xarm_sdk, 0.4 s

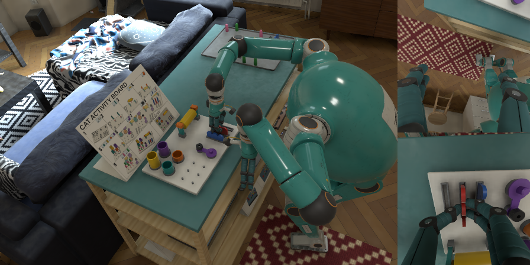R 445 87 862, 2 4 -100, 21 98 5, 2, tips 0 -10 145, 12 9 146, -12 8 147. L 241 378 1007, 0 0 -100, 0 -100 0, 126, tips 0 75 145, 12 -74 147, -12 -74 147. Base. Camera 75 1052 1923, 30 -62 -72, -94 -29 -14
right.set_servo_cartesian([445.1, 87.1, 861.8, 177.3, 0.7, 167.7])
right.set_gripper_position(10)
right.move_thumb(0.0, -10.1, 145.1)
right.move_index(11.5, 9.0, 146.3)
right.move_middle(-11.5, 8.2, 146.9)
left.set_servo_cartesian([241.3, 377.8, 1007.4, 180.0, -0.1, 0.0])
left.set_gripper_position(850)
left.move_thumb(0.0, 75.1, 145.4)
left.move_index(11.5, -74.0, 146.6)
left.move_middle(-11.5, -74.0, 146.6)
base.move(0.0, 0.0, 0.0)

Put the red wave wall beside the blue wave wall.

right.set_servo_cartesian([444.7, 87.1, 853.9, 177.4, 0.7, 167.7])
right.set_gripper_position(0)
right.move_thumb(0.0, 4.3, 138.0)
right.move_index(11.5, -2.1, 141.5)
right.move_middle(-11.5, -4.5, 141.0)
left.set_servo_cartesian([241.5, 378.1, 1007.4, 180.0, -0.1, 0.0])
base.move(0.0, 0.1, 0.0)
